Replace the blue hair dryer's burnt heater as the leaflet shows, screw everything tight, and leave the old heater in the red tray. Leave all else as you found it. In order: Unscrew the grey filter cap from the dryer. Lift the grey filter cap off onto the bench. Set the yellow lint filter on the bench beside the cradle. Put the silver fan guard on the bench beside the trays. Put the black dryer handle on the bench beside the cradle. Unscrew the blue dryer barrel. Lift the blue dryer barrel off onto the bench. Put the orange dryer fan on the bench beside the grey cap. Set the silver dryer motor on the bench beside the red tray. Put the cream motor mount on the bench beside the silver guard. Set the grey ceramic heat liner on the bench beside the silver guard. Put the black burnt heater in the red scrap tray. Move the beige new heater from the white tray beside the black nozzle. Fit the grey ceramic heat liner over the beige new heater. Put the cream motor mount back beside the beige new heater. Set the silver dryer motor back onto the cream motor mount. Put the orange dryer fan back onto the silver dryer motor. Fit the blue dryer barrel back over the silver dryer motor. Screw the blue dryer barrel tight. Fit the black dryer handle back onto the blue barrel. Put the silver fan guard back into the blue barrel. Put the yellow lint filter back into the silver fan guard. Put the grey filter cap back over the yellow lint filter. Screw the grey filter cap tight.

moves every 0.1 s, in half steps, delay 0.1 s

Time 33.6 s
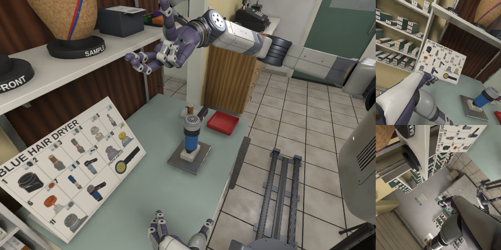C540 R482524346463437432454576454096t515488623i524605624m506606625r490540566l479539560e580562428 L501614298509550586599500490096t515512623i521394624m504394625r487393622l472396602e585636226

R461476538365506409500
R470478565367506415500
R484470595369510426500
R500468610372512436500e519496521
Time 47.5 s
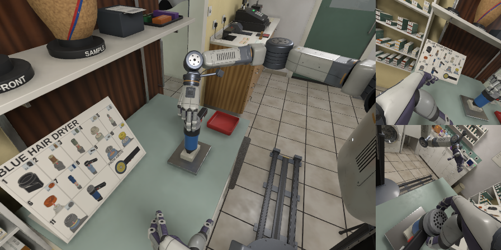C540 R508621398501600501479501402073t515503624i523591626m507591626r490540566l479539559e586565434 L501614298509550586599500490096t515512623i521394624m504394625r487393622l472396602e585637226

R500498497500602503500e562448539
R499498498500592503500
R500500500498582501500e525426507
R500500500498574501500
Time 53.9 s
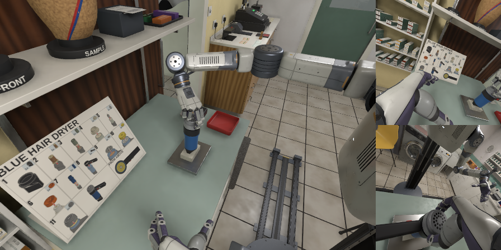C540 R508620398500600499553499415061t516508624i524583626m506583626r490543556l478542551e571567417 L501614298509550586599500490096t515512623i521394624m504394625r487393622l472396602e585636226

Rt500496500i500505500m500505500
Rt499491500i500510500m500509500r500500503l500499503
Rt499495500i500505500m500504500r500499504
R498500501t499499500r500498507l501498506
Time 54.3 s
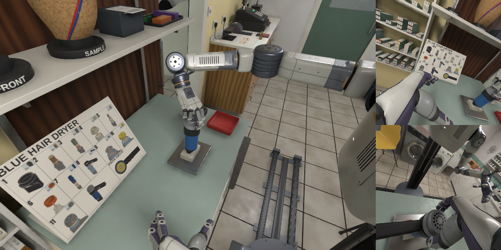C540 R508620398500600500554500416075t515501625i524591626m506591626r490543557l478541552e571566417 L501614298509550586599500490096t515512623i521394624m504394625r487393622l472396602e585636226

Rr500499504l500499503
Rt500502500r500501504
Rr500500502l500500502
Rt500501500
Rr500499501
Rr500499501l501500502
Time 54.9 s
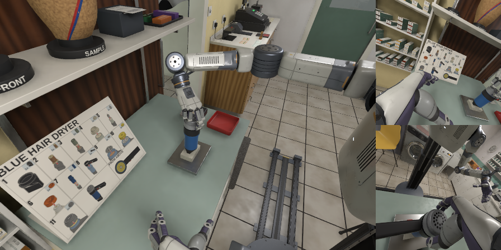C540 R508620398500600500554500416073t515503624i524591626m506591626r490541564l478539558e571566417 L501614298509550586599500490096t515512623i521394624m504394625r487393622l472396602e585636226

Rr500499501
Rr500499501
R500500500500514500500r500500501
R500500500500538500500
R501502502500568500500e556500568
R501500502500594500500
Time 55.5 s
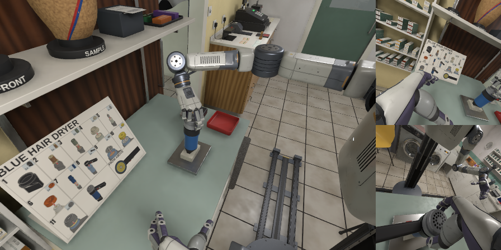C540 R508620398500600501545500411073t515503624i524591626m506591626r490540566l479539559e573567420 L501614298509550586599500490096t515512623i521394624m504394625r487393622l472396602e585636226

R502500503500612500500
R501498502498622501500e598486587
R502498499498616501500
R500498497498606504500e575458550
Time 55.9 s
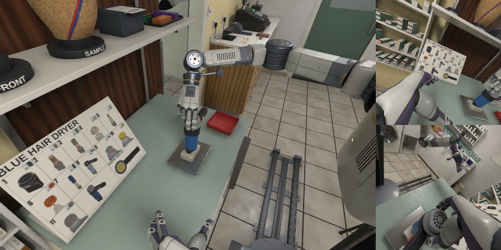C540 R508621399501600501478502402073t515503624i524591626m506591626r490540566l479539559e589566436 L501614298509550586599500490096t515512623i521394624m504394625r487393622l472396602e585637226

R500500497500598503500e555442532
R499500498500588503500
R499500498498578501500
R500500497498572501500
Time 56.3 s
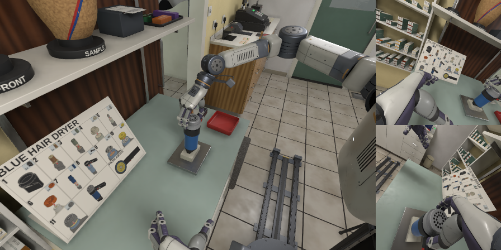C540 R508620398500600501423501436073t515503624i524591626m506591626r490540566l479539559e600556443 L501614298509550586599500490096t515512623i521394624m504394625r487393622l472396602e585637226

R502500499500572500500
R502500499500574500500e494470492
R499498498500576500500
R498500501498580501500
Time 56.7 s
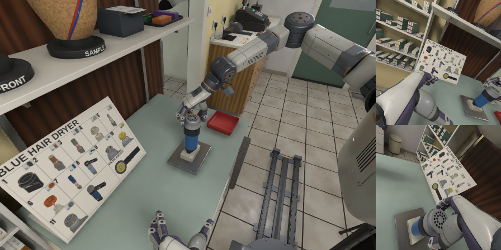C540 R508620398500600501402501479073t515503624i524591626m506591626r490540566l479539559e600546442 L501614298509550586599500490096t515512623i521394624m504394625r487393622l472396602e585636226

R497500502498590501500
R498500501500604500500e447492464
R499500498500616500500
R498498497503620500500e418494433
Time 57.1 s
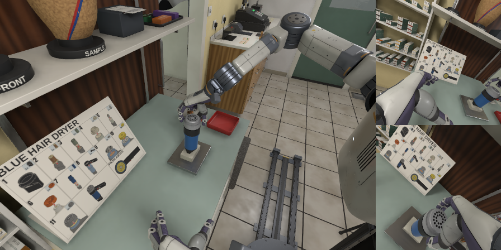C540 R508621398500600499407501537073t515503624i524591626m506591626r490540566l479539559e594546438 L501614298509550586599500490096t515512623i521394624m504394625r487393622l472396602e585636226

R499500498502624499500
R498500501502624499500e421510423
R500502500499626498500
R502502499499624498500
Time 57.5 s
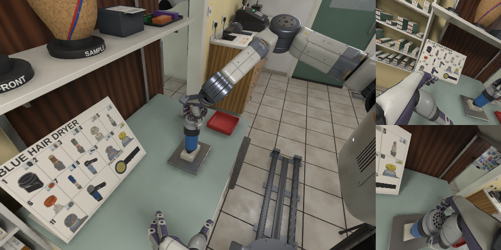C540 R508620398499600500462500593073t515503624i524591626m506591626r490540566l479539559e579547425 L501614298509550586599500490096t515512623i521394624m504394625r487393622l472396602e585636226

R502502499499626498500e442538428
R502502499500624497500e449534428
R500500497502620499500e455516426
R500500497500614500500e464512435
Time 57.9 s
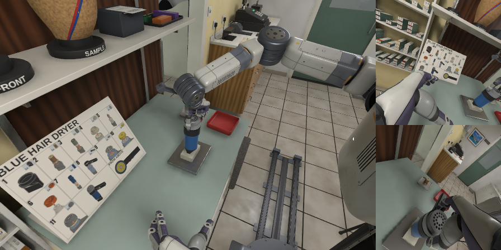C540 R508620398500600500543500590073t515503624i524591626m506591626r490540566l479539559e568553412 L501614298509550586599500490096t515512623i521394624m504394625r487393622l472396602e585636226

R500498500501598502500e473508448
R501500502500578500500t500503500i500498500m500497500e483510463
R500500503500546500500t500511500i500489500m500489500
R498500501500520500500
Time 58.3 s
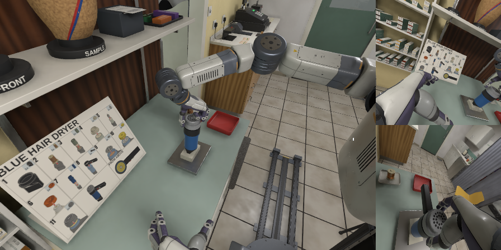C540 R508620398500600500590500544072t515503624i524591626m506590626r490540566l479539559e563555401 L501614298509550586599500490096t515512623i521394624m504394625r487393622l472396602e585636226

Rt500510500i500496500m500496499r500500499
Rt502527496i499491499m500490497r500500497l500500498
Rt504546488i498481497m500481494
Rt505550484i498476496m500476493r500500497l501500497
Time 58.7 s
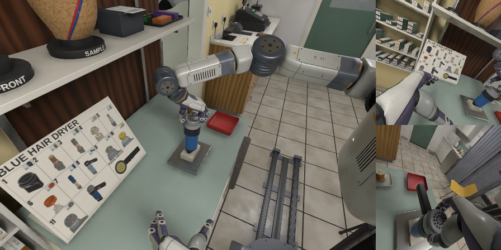C540 R508620398500600500593500536060t515510625i524585626m506584625r490540565l479539559e562556400 L501614298509550586599500490096t515512623i521394624m504394625r487393622l472396602e585636226

R501498502500480500500t505551482i498471495m499472492r500500497e503484505
R500498500500454500500t504548484i498472495m499473492l501500498
R500498500500422500500t503543487i498476496m500476494r500500497l500500498
R500498500500400500500t502536492i498481498m500481496l500500498e523448533
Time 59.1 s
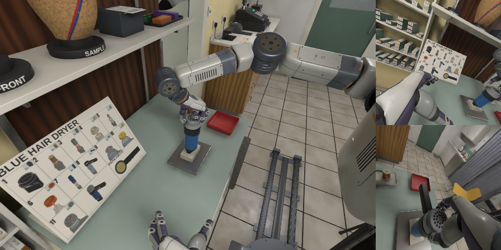C540 R508620398500600500588500548057t515512625i524584625m505583625r491540561l479539556e563553401 L501614298509550586599500490096t515512623i521394624m504394625r487393622l472396602e585636226

R501498502500384500500t501527495i499485499m500485497r500500497l500500498
R501498502500378500500t501518497i499490499m500489498l500501498
R503500500499378498500t500513499i499493500m501492499r499501497l500501498e547464567
R502500499500376500500t500511499i499494500m501493499l500501498
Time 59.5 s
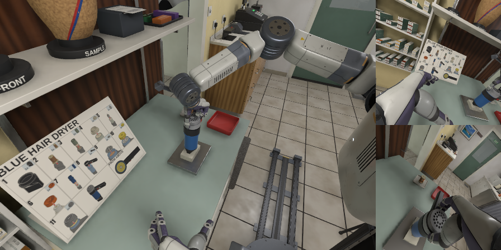C540 R508620398500600500535500594058t515511625i524584626m506584625r491540558l479540553e568544409 L501614298509550586599500490096t515512623i521394624m504394625r487393622l472396602e585636226

R502498499500376500500t500516499i499491500m500491499
R500498500500376500500t501527496i499487499m500487498r500502500l500501500
R500498500500376500500t502541490i499479497m500480495e576486576
R500500500500378500500t504550483i498474495m500475492
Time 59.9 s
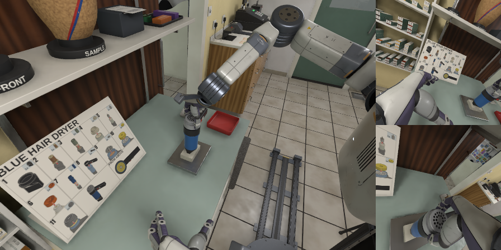C540 R508620398500600500454500589059t515510625i523584626m506583625r490541556l478541551e580539423 L501614298509550586599500490096t515512623i521394624m504394625r487393622l472396602e585636226

R502498499500380500500t503549484i498475495m500476493l500500499e579498567
R502498499500384500500t503546486i498476496m500477494r500501499
R500500500497396500500t502540489i498479497m500480495e555504540
R498500501497414500500t501532493i499484498m500484496
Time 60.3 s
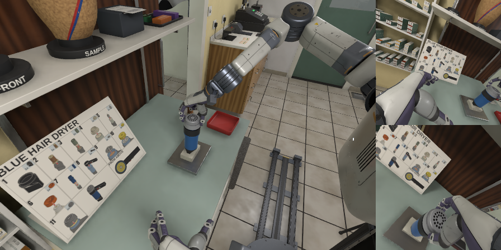C540 R508620398501600501404500529057t515511625i524584625m506583625r490543557l478541551e594539436 L501614298509550586599500490096t515512623i521394624m504394625r487393622l472396602e585636226

R498500501497428500500t501523496i499488499m500488498l500501500
R498500501500434500500t500516498i499492499m500492499
R498500501500432500500t500512499i499494500m500494499e517566527
R500500500500430500500t500510500i499495500e512594528
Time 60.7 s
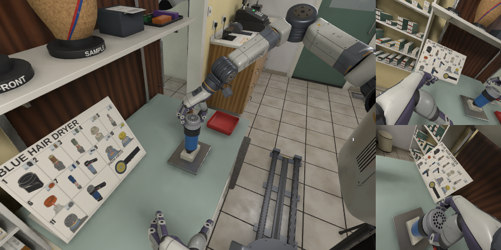C540 R508620398500600500403500477058t515510624i524584625m506583625r490543556l478542551e599541440 L501614298509550586599500490096t515512623i521394624m504394625r487393622l472396602e585636226

R501500502500428500500t500515499i499493500m500493499l501499500
R501500502500424500500t501526496i499488499m500488498r500499501l501499501
R500500500500414500500t503541490i499480497m500481495
R500500497500406500500t504552483i498473495m500474493
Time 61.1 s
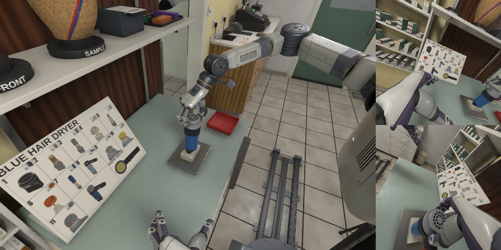C540 R508620398500600500423500436059t515510625i524584625m506583625r490543556l478542551e600557443 L501614298509550586599500490096t515512623i521394624m504394625r487393622l472396602e585636226

R499500498500394500500t504549484i498474495m500475493
R500498500500386500500t503546486i498476496m500477494r499501499l500500499e411526436
R500498500500382500500t503540489i498479497m500480495 Le500500500
R500498497503384500500t502532493i498484498m500484497l500501499
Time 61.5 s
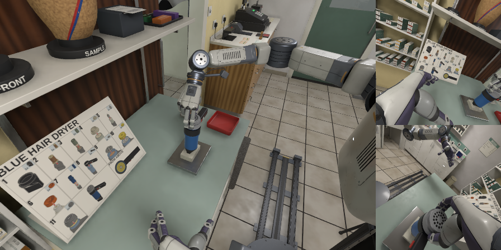C540 R508620398500600500480500402057t515511625i524584625m506583625r490542557l478541552e589566436 L501614298509550586599500490096t515512623i521394624m504394625r487393622l472396602e585636226

R500500497503400500500t501523496i498488499m500488498r500500499
R502498499502420499500t500516498i499492499m500492499e436492423
R501498502502450499500t500507500i500497500m500496500
Rt500500501i500501500m500501500r500500501l500499500
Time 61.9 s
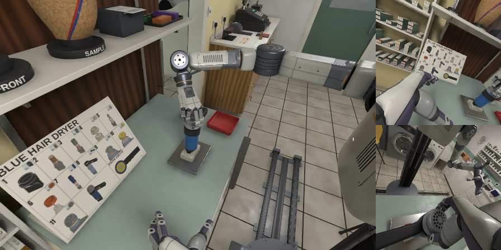C540 R508620398500600499545499411058t515510624i524584625m506583625r490543556l478542551e573567420 L501614298509550586599500490096t515512623i521394624m504394625r487393622l472396602e585636226

Rt500498500i500503500m500503500
Rt500497500i500505500m500505500
Rt500490499i500510500m500510500r500499502l500500502
Rt500493500i500507500r500497504l501499503
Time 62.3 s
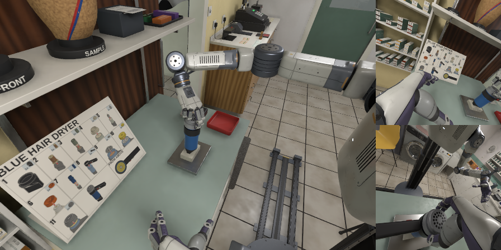C540 R508620398500600500553500415064t515507625i524587625m506586626r490543557l478541551e571566417 L501614298509550586599500490096t515512623i521394624m504394625r487393622l472396602e585637226

Rt500497500i500501500m500502500r500497504l501498506
Rt500502500i500497500r500497504l501499503
Rr500500505l500500502
Rl500500502
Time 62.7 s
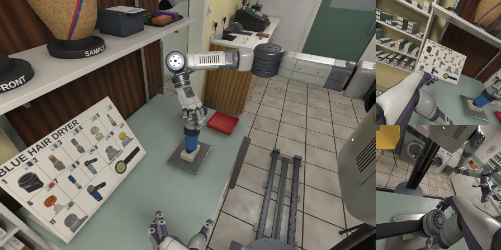C540 R508620398500600500553500415075t515501624i524592625m506592626r490540561l478540556e571566417 L501614298509550586599500490096t515512623i521394624m504394625r487393622l472396602e585637226

Rt500501500r500501503
hold
Rr500500501l501500502
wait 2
R500502500500524500500
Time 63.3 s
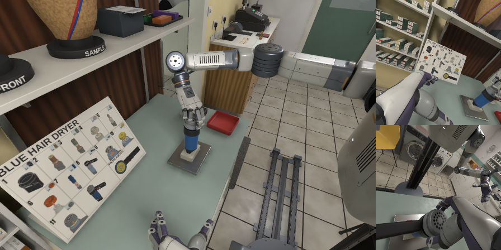C540 R508620398500600500553500415073t515503624i524591625m506591626r490540566l479539559e571566417 L501614298509550586599500490096t515512623i521394624m504394625r487393622l472396602e585637226

R500502500500552500500
R501502502500584500500e569502581
R501498502498604501500
R501498502498618501500e596488591
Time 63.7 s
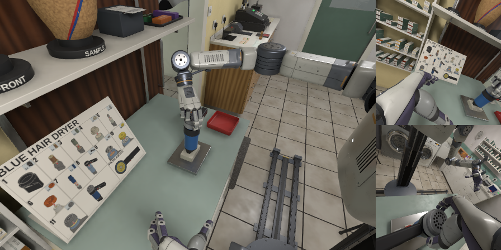C540 R508620398500600501527501404073t515503624i524591625m506591626r490540566l479540559e577566425 L501614298509550586599500490096t515512623i521394624m504394625r487393622l472396602e585637226

R500496500498622501500
R500498497498614501500
R500500497500602503500e566450541
R499498498500592503500
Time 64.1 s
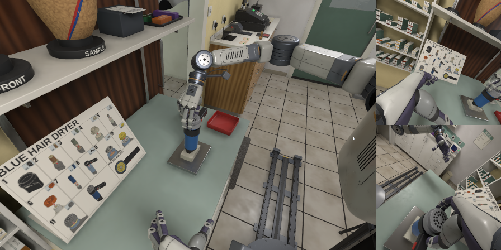C540 R508620399501600501452501412073t515503624i524591625m506591626r490540566l479540559e595563440 L501614298509550586599500490096t515512623i521394624m504394625r487393622l472396602e585636226

R499498498498582501500e526428509
R500500497498574501500
R500500500500572500500
R502500499500572500500e495458489
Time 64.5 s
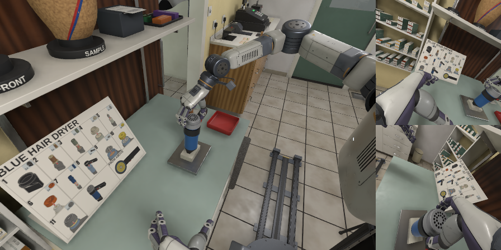C540 R508620398500600500413500451073t515503624i524591625m506591626r490540566l479540559e601551443 L501614298509550586599500490096t515512623i521394624m504394625r487393622l472396602e585636226

R499500498500574500500
R500500500500574500500
R498498501500580500500
R497500500500594500500
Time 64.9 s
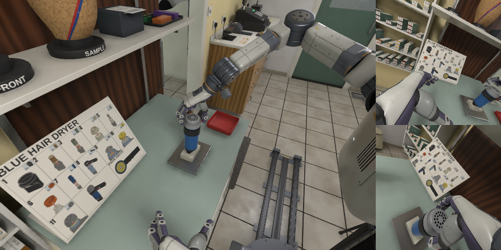C540 R508620398501600500400501497073t515503624i524591625m506591626r490540566l479540559e599544441 L501614298509550586599500490096t515512623i521394624m504394625r487393622l472396602e585636226

R497500500500610500500
R497500500500618500500e425498443
R497498500501622502500
R499500498502626499500e416508422
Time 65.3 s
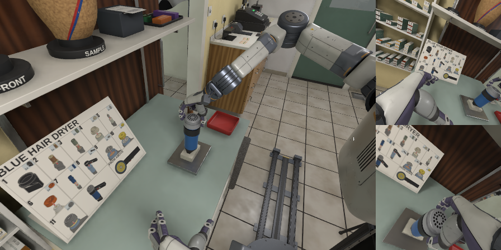C540 R508620398500600499420501560073t515503624i524591625m506591626r490540566l479540559e589544434 L501614298509550586599500490096t515512623i521394624m504394625r487393622l472396602e585636226

R500502497502626499500
R502502499499624498500e427524422
R500502500499626498500
R500500500499624498500
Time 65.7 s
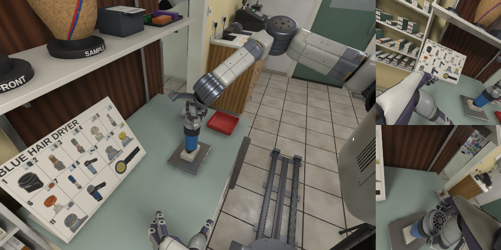C540 R508620398499600500490500599073t515503624i524591625m506591626r490540566l479540559e575547420 L501614298509550586599500490096t515512623i521394624m504394625r487393622l472396602e585636226

R502502499500622497500e452540431
R502502499500618497500e462520432
R502500499500608500500e466514441
R500500500500590500500e480512455
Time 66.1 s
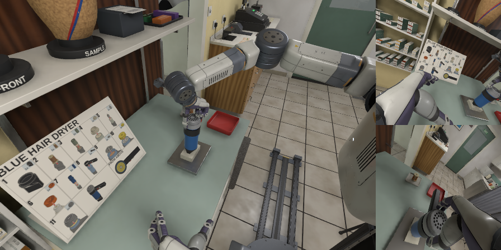C540 R508620398501600500565500576073t515503624i524591625m506591626r490540566l479540559e565553407 L501614298509550586599500490096t515512623i521394624m504394625r487393622l472396602e585636226

R500500500500566500500t500508500i500492500m500492500
R498500501500536500500t500512500i500488500m500488500
Rt500511500i500489500m500488500
R500500500i499499500m500498499
